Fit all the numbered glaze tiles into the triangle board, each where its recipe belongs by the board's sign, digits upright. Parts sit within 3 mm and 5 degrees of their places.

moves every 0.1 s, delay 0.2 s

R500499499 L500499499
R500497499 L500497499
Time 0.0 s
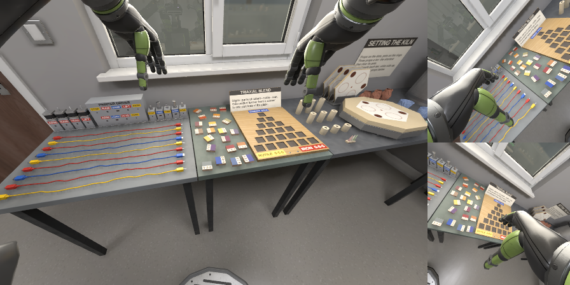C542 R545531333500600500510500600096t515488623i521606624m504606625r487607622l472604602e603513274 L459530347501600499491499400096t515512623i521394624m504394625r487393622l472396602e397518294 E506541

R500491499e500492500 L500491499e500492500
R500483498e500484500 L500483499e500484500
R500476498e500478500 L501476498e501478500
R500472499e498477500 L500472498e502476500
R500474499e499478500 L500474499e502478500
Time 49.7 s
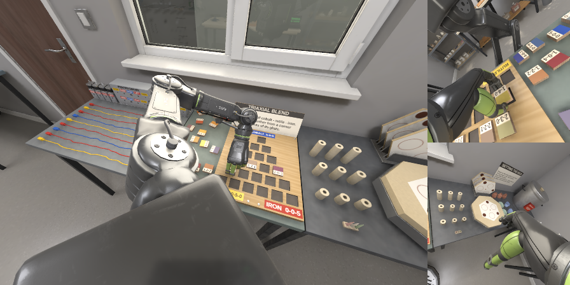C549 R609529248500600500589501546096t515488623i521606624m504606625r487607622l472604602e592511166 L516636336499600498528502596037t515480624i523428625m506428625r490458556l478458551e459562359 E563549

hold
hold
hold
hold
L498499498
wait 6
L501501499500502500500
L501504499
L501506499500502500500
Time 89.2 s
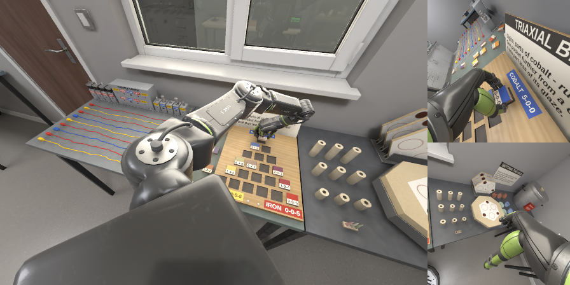C549 R609529247500600500589501546096t515488623i521606624m504606625r487607622l472604602e592511166 L559637382499600500596501471037t515480624i524428625m507427625r490457556l478459551e518562348 E563549

L497498499
hold
hold
Lt503483496m499508497
hold
hold
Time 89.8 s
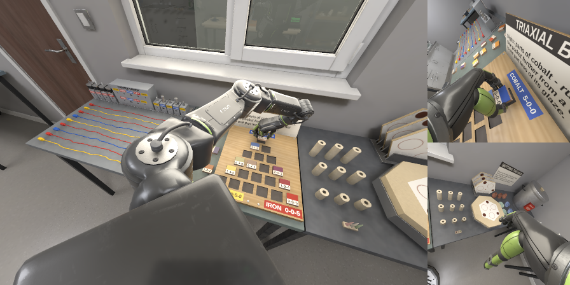C549 R609529247500600500589501546096t515488623i521606624m504606625r487607622l472604602e592511166 L558637382499600500596501471037t515480624i524428625m507427625r490457556l478459551e518562348 E563549

hold
hold
Lt500482496m500507498
hold
hold
L499503499500502501500
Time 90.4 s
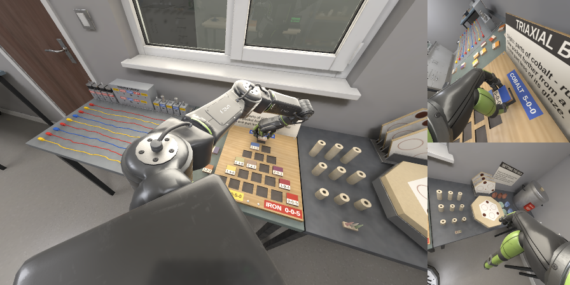C549 R609529247500600500589501546096t515488623i521606624m504606625r487607622l472604602e592511166 L558637382499600500596501471037t516480624i524428625m506428625r490457556l478459551e518562348 E563549

L500506498
L500507498500502500500
L499506499500501500500
L498505500
L499504499
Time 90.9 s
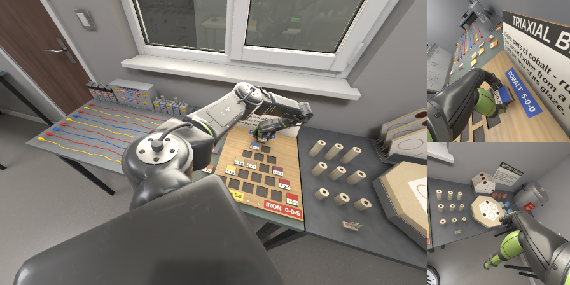C549 R609529247500600500589501546096t515488623i521606624m504606625r487607622l472604602e592511166 L558640382498600500595502468037t515480624i524428625m506428625r490457556l478459551e518563348 E563549

L500502499
hold
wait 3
Lt500491498i500505499m500504499
Lt500501500i500501500m500501500
Lt500502500i500498500m500498500
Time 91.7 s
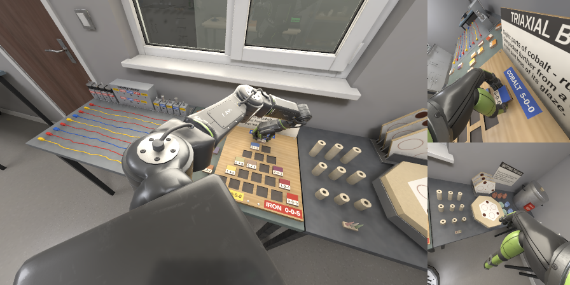C549 R609529247500600500589501546096t515488623i521606624m504606625r487607622l472604602e592511166 L558642382498600500595502469037t515480624i524428625m506427625r490457556l478459551e519565347 E563549

Lt500504500i500496500m500496500
Lt500504500i500496500m500496500
L499499499
Lm500499500
Lt500502500
L499495499t500502500
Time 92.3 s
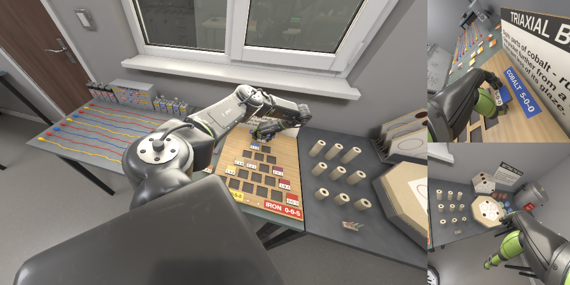C549 R609529247500600500589501546096t515488623i521606624m504606625r487607622l472604602e592511166 L558642382498600500595502468046t515484624i524423626m506423625r490457556l478459551e519565347 E563549

L499489499
L494484501500502499500t500500501i500499500r500502502l500501502
L485482504500507499500t500499500r500502506l501502505
L473484508501514500500r500500505l500501504
L461489512500521501500r500500503l501502503
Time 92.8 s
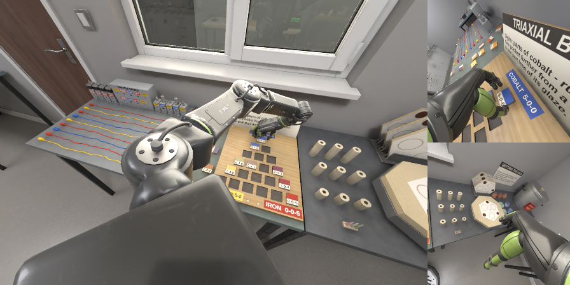C549 R609529247500600500589501546096t515488623i521606624m504606625r487607622l472604602e591511166 L557637382499600500594501466048t515486624i524422626m506422625r490459557l478459552e517562349 E563549

L451493516500526500500r500500502l501501504
L445496518500529500500r500500502
L443499520500531500500r500500502l500499503
L444500521500531501500r500500502l500500501
L445499523500531501500r500500502l500500501
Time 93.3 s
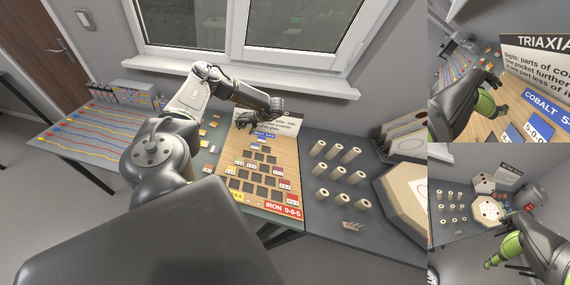C549 R609529247500600500589501546096t515488623i521606624m504606625r487607622l472604602e592511166 L534633390499600501570502429047t515484624i524422626m506422625r490459563l479461558e488553360 E563549

L446499526500531500500
L448499530500531500500r500501501
L451499535500531500500r500501501
L459500542500532500500
L470501549500532500500
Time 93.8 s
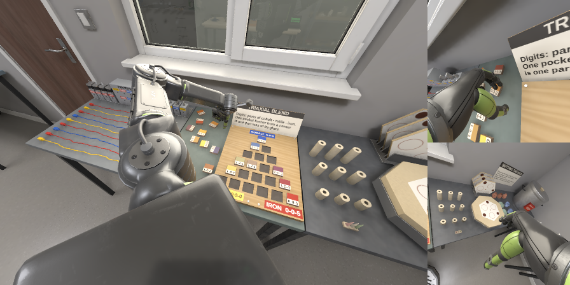C549 R609529248500600500589501546096t515488623i521606624m504606625r487607622l472604602e592511166 L506633405500600501520501402047t515484624i524422626m506422625r490459566l479461560e449553356 E563549

L487504549500529500500
L503507544501525499500
L514509536501520499500
L515509525501514500500
L513507515501509500500
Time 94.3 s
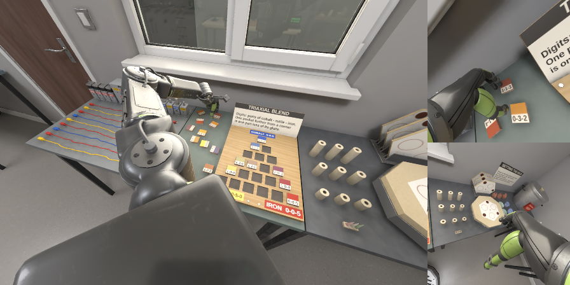C549 R609529247500600500589500546096t515488623i521606624m504606625r487607622l472604602e593511166 L497637429500600500468501405047t515484624i524422626m506422625r490460566l479461560e442554353 E563549

L507504507501505499500
hold
hold
L501498499
hold
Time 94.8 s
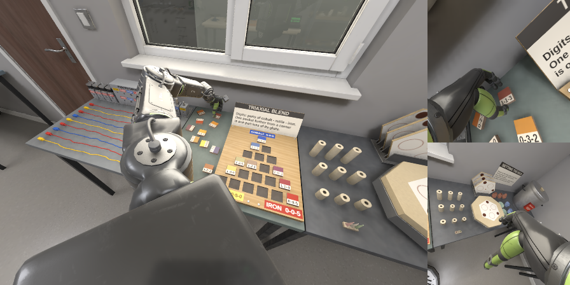C549 R609529247500600500589501546096t515488623i521606624m504606625r487607622l472604602e592511166 L501640435501600501457501410047t515484624i524422626m506422625r490460566l479461560e452555357 E563549

hold
hold
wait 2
L500498498
hold
L500498498
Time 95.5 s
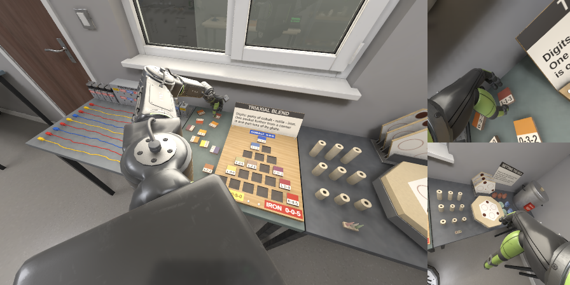C549 R609529247500600500589501546096t515488623i521606624m504606625r487607622l472604602e592511166 L501640435501600501457501410047t515484624i524422626m506422625r490460566l479461560e453555358 E563549

hold
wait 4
L499502499501500501500
L500505500
L500508500
L500509499
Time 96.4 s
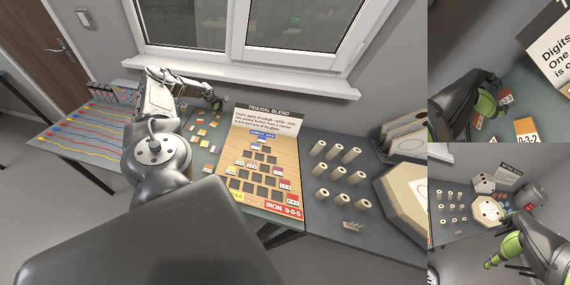C549 R609529247500600500589501546096t515488623i521606624m504606625r487607622l472604602e592511166 L501641435500600502457502410047t515484624i524422626m506422625r490460566l479461560e453555358 E563549

L500507498
L500503499500500500500t500495500i500505500m500505500
L499501499
Li500506500m500505500
L500498498t499500500i500501500m500501500
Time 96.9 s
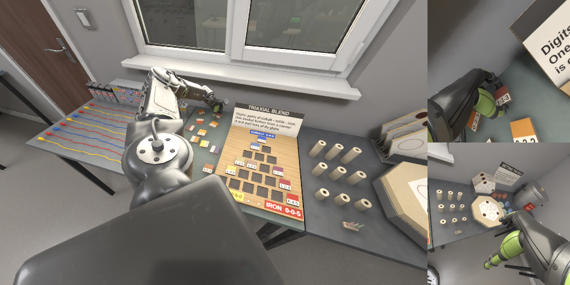C549 R609529247500600500589501546096t515488623i521606624m504606625r487607622l472604602e592511166 L501645435500600502457501410042t515482624i524425626m506425625r490460566l479461560e456557358 E563549

Lt500494499i500503499m500503499r500500499l500500499
Lt501487498i499506499m500506498r500500497l501500497
L500497498t501482497i499508499m500508498
L500490498t501484497r500500497l501499497
L499483497t501483497i499510498m499509498r500500497l501500497
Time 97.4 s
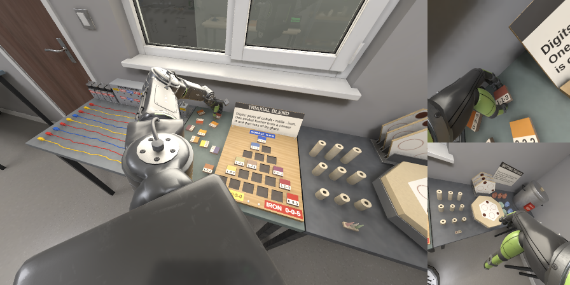C549 R609529247500600500589501546096t515488623i521606624m504606625r487607622l472604602e592511166 L501645435500600502457501410038t515480624i524427625m507427625r490460564l479461558e456557358 E563549

L497478489r500500497l500500498
L496477477r500500497l500500498
L497479462500499500500i499509498r500500497l500500498
L500483450500498500500
L506489443500498500500r499499498l500499498
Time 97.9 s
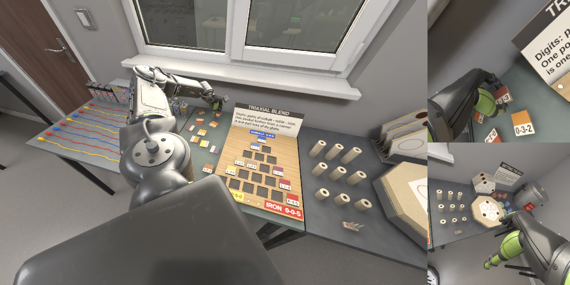C549 R609529247500600499589501546096t515488623i521606624m504606625r487607622l472604602e592511165 L500636429500600502457502410037t515480624i524428625m506428625r491460559l479461554e447554356 E563549

L513495439500498500500e477504485
L519499437500498500500
L524500438499498500500t501482496r500499499l500499499
L527501439499498500500
L529500441499498500500
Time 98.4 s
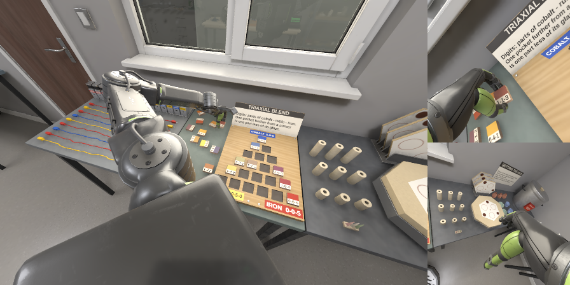C549 R609529247500600500589501546096t515488623i521606624m504606625r487607622l472604602e592511166 L507632398500600503461503408037t515480624i523428625m506428625r490459557l479460552e432554348 E563549

L531500442499498500500r500498499l500499500
L534500443499498500500
L535500444500498500500
L536499445500498500500e559498522
L537499446500498500500e569497518
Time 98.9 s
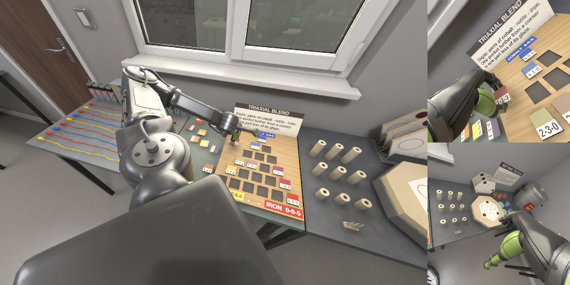C549 R609529248500600500589500546096t515488623i521606624m504606625r487607622l472604602e592511166 L523632368501600502464502407037t515480624i523428625m506428625r490457556l478458551e442554354 E563549

L538498447500497500500e576500512
L537501447e578503504
L538501448499498500500
L535503454500498500500
L530507460
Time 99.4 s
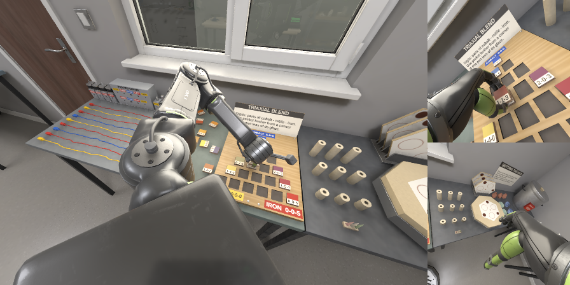C549 R609529248500600499589501546096t515488623i521606624m504606625r487607622l472604602e592511166 L543633340500600502468502405037t515480624i523428625m506428625r490457556l478458551e478554361 E563549

L522507471499499500500
L514506481
L507504490
L502501496
L500499499
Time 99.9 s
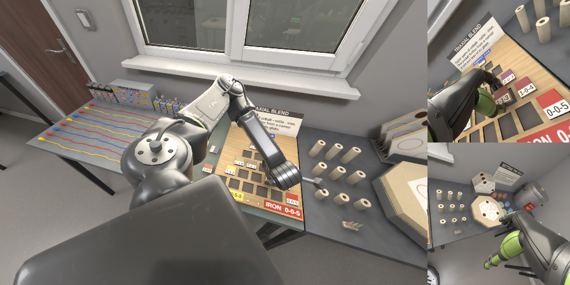C549 R609529248500600500589501546096t515488623i521606624m504606625r487607622l472604602e592511166 L555637324500600502471501404037t515480624i523428625m506428625r490457556l478458551e505560355 E563549

hold
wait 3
L499500501
hold
hold
hold
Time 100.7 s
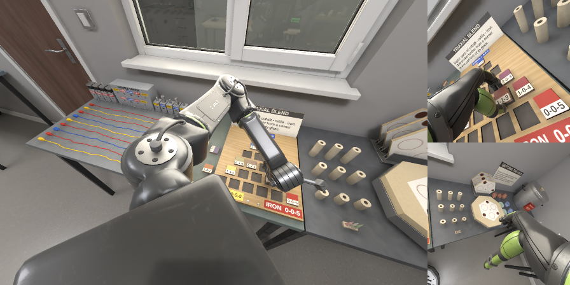C549 R609529248500600500589501546096t515488623i521606624m504606625r487607622l472604602e592511166 L556638324500600501470501404037t515480624i523428625m506428625r490457556l478458551e506560355 E563549

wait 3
L499500499
L499502499
L499504499
L499506499
L500506500
L500505500
hold
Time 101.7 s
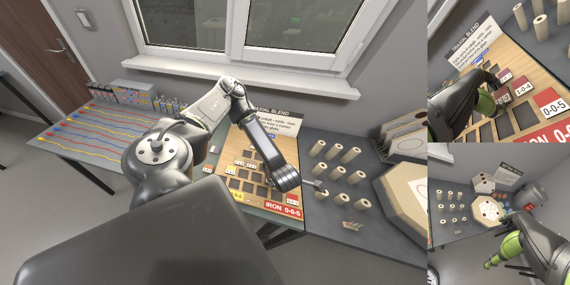C549 R609529248500600500589501546096t515488623i521606624m504606625r487607622l472604602e592511166 L556640323500600501470501405037t515480624i523428625m506428625r490457556l478458551e507562354 E563549

L499500499
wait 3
Lt501491499i500504500m500504499
L499499499t500501500i500501500m500501500
Lt500502500i500498500m500498500
Lt500503500i500497500m500496500
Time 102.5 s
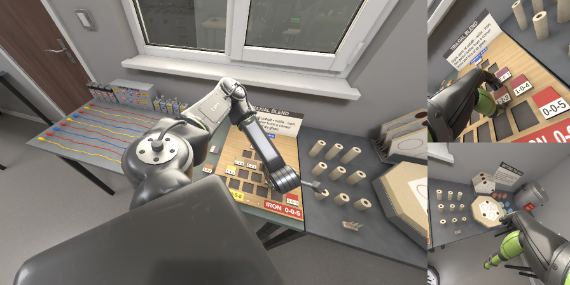C549 R609529248500600500589501546096t515488623i521606624m504606625r487607622l472604602e592511166 L556641324500600501470501404037t515480624i524428626m506428625r490457556l478458551e507562354 E563549

Lt500502500m500497500
hold
Lt500502500
hold
L499496499t500502500
L499489499
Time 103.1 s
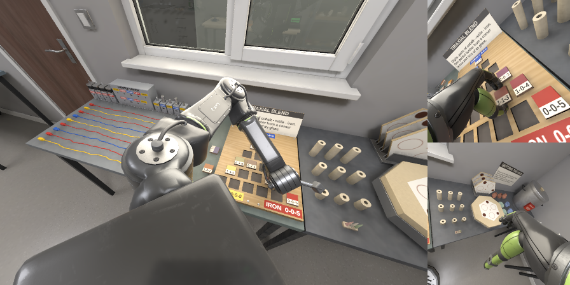C549 R609529248500600500589501546096t515488623i521606624m504606625r487607622l472604602e592511166 L556641323500600501470501404044t515483624i524424626m506424626r490457556l478458551e507562354 E563549

L496484504i500498500m500498500r500501502l500501501
L490483511r500502506l501502505
L481486522500499500500r500501505l500501503
L472489533500498500500r500501503l501502503
L465493541500497500500r500500502l501502503
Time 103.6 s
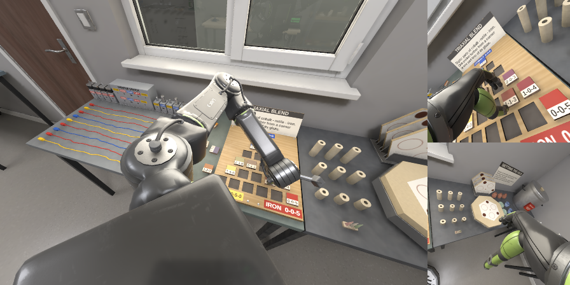C549 R609529248500600500589501546096t515488623i521606624m504606625r487607622l472604602e592511166 L553635327500600501470501404047t515485624i524423626m506422626r490459560l478460554e503559356 E563549

L461496546500497500500r500500502
L458499548500497500500t500499500r500500502
L458499549500497500500r500500502l500500502
L458499549500497500500r500500502
L459499549501497500500
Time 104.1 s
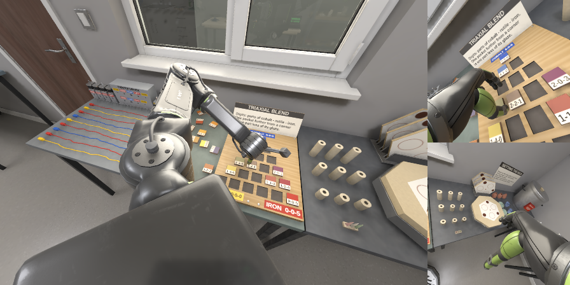C549 R609529248500600500589501546096t515488623i521606624m504606625r487607622l472604602e592511166 L534633350500600501475501403047t515485624i524423626m506422626r490459563l479462558e471555361 E563549

L459499549501497500500r500501501l500499501
L459499548500496500500r500501501
L458498548500496500500e458503476
L459498549501497500500e464505478
L459499548500497499500
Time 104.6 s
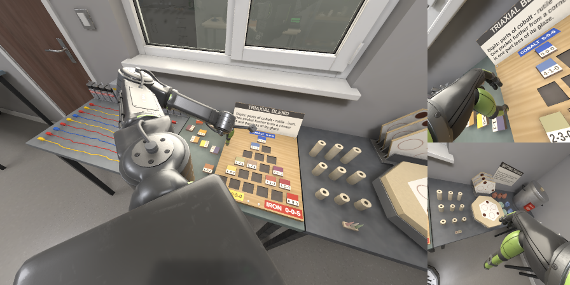C549 R609529248500600500589501546096t515488623i521606624m504606625r487607622l472604602e592511166 L512633376500600501481501402047t515484624i524423626m506422626r490460566l479461560e439554352 E563549

L459499548500497500500
L459499548501497500500
L459500548501497500500e493501494
L462504545501497500500e498502498
L466509540501497500500e504499504
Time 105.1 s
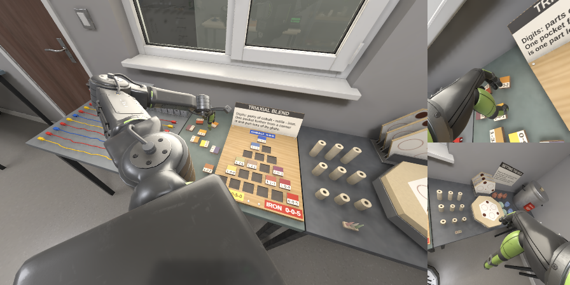C549 R609529248500600500589500546096t515488623i521606624m504606625r487607622l472604602e593511166 L490633403500600501487501401047t515484624i524423626m506422626r490460566l479461560e426554343 E563549

L474511531e508500506
L482511522
L491507513501499500500
L495504505
hold
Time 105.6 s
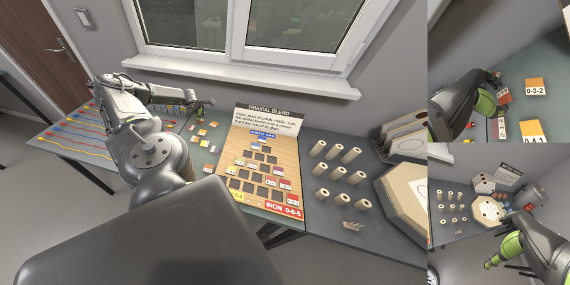C549 R609529247500600500589500546096t515488623i521606624m504606625r487607622l472604602e593511166 L476638421500600501490502401047t515484624i524422626m506422626r490460566l479461560e428555344 E563549

L499499499
hold
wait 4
L501498498
hold
hold
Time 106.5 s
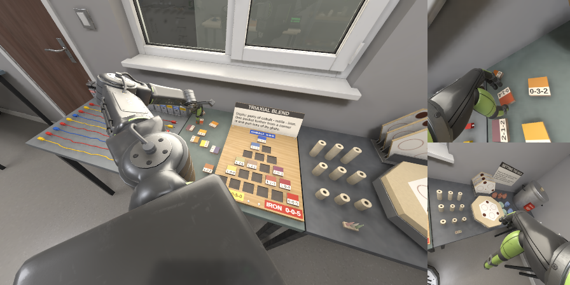C549 R609529247500600500589501546096t515488623i521606624m504606625r487607622l472604602e593511166 L475639421500600502491502400047t515484624i524422626m506422626r490460566l479461560e429555345 E563549

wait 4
L500502499
L500505500499500500500
L500508500
L500510500
L501507499
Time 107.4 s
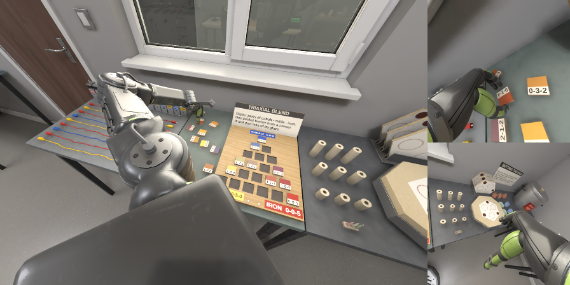C549 R609529247500600500589500546096t515488623i521606624m504606625r487607622l472604602e593511166 L475641421500600501491501400047t515484624i524423626m506422626r490460566l479461560e429555346 E563549

L500503499t500495500i500506500m500506500
L500501499
Lt500495500i500506500m500506500
Lt500498499i500503499m500502499
Lt501491498i499505498m500504498r500500499l500500498
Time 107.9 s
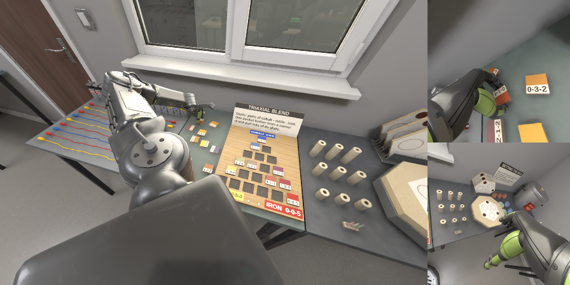C549 R609529247500600500589501546096t515488623i521606624m504606625r487607622l472604602e593511166 L475644422500600501491501400040t515481624i524427626m506426626r490460566l479461560e432554347 E563549

Lt501484497i499508498m500506498r500500497l501500497
L500497499t502482497i499508499m500507498
L500490499i499509499r500500497l501499497
L501483497500499500500i499510498m500508498r500500497
L505479490500494500500r500500497l500500498
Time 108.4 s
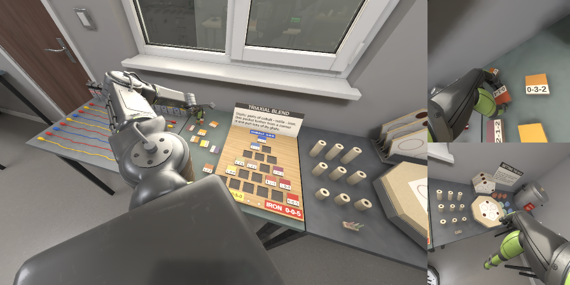C549 R609529247500600500589501546096t515488623i521606624m504606625r487607622l472604602e592511166 L475644422500600501491501400037t515480624i524428626m506428625r490460563l479461557e432554347 E563549

L512478481500488500500r500500497l500500498
L522479470500479500500
L530482461500471500500t501483496i499509498r500499497l500499498
L535489454500466500500
L538495449500463501500
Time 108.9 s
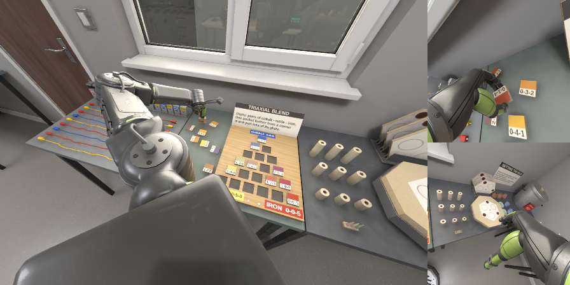C549 R609529247500600500589500546096t515488623i521606624m504606625r487607622l472604602e593511166 L482634412500600501514501401037t515480624i524428625m506428625r491460559l479460553e428554345 E563549

L539498446500461501500r499499499l500499499
L539499446500460501500
L538499446499461500500e563496522
L539499446499461500500r500498499e565495517
L539498446499461500500e563498510
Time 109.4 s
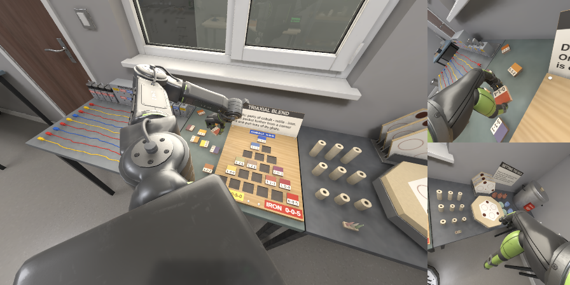C549 R609529248500600499589501546096t515488623i521606624m504606625r487607622l472604602e592511166 L501632386499600502574502433037t515480624i524428625m506428625r490459557l478458552e449554356 E563549

L538499446499461501500e558504504
L538499446499461500500e553506500
L538500445499460500500e547507497
L539500445499460499500e541508495
L539499445499461499500e535508494
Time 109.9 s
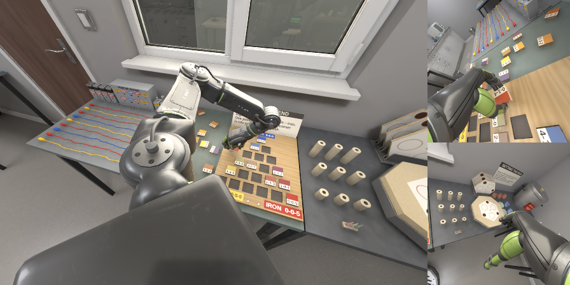C549 R609530248500600500589500546096t515488623i521606624m504606625r487607622l472604602e592511166 L521633358498600501600502497037t515480624i524428625m506428625r490457556l478458551e479554361 E563549

L539499445499461499500e531509493
L538500446499460499500e526509493
L539500446499460499500e522508493
L538502447499461499500e517508494
L535504452499464499500e516507494
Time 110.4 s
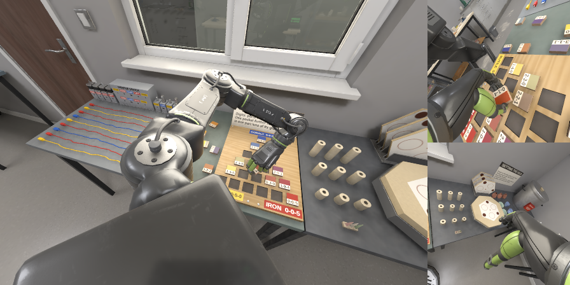C549 R609529248500600500589501546096t515488623i521606624m504606625r487607622l472604602e592511166 L542632330498600500577502563037t515480624i524428625m506428625r490457556l478458551e497558358 E563549

L529507459499470499500
L522508469499477499500
L514508479499484499500
L508505488499491499500
hold
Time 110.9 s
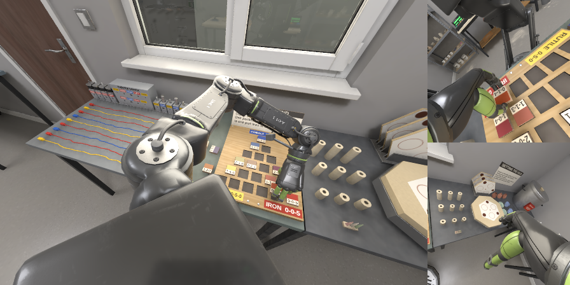C549 R609529248500600500589501546096t515488623i521606624m504606625r487607622l472604602e592511166 L557635309498600499534502594037t515480624i524428625m506428625r490457556l478458551e505561355 E563549

hold
L500499499
hold
hold
hold
hold
L499499500
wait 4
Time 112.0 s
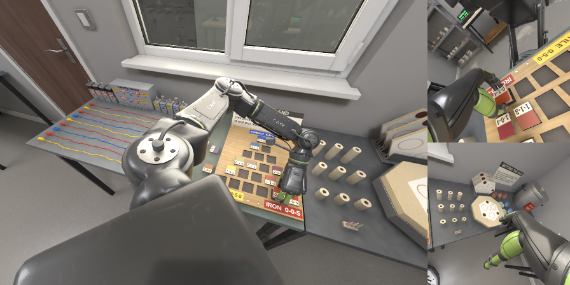C549 R609529248500600500589501546096t515488623i521606624m504606625r487607622l472604602e592511166 L558636307499600498530502596037t515480624i524428625m506428625r490457556l478458551e505562355 E563549

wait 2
L498503500500498499500
L498506501
L498507501500499500500
L499506500
L500506499
L500505499
hold
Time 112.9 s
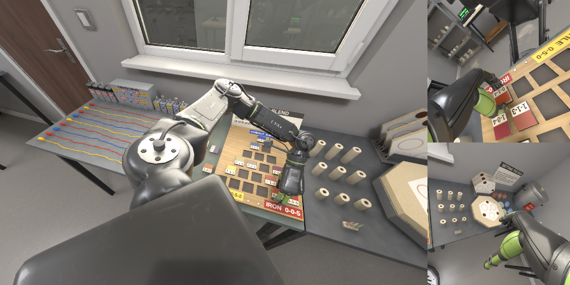C549 R609529248500600500589501546096t515488623i521606624m504606625r487607622l472604602e592511166 L558640308499600498528502596037t515480624i524428625m506428625r490457556l478458551e505564355 E563549

hold
hold
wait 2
Lt501491499i500504499m500504499
Lt499500500i500501500m500501500
Lt500502500i500498500m500498500
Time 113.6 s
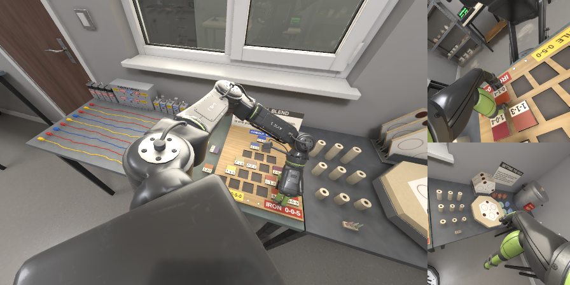C549 R609529248500600500589501546096t515488623i521606624m504606625r487607622l472604602e592511166 L558641308499600498528502596037t515480624i524428625m506428625r490457556l478458551e505565355 E563549

Lt500504500i500496500m500496500
Li500496500m500496500
L499500499t500503500
hold
Lt500502500
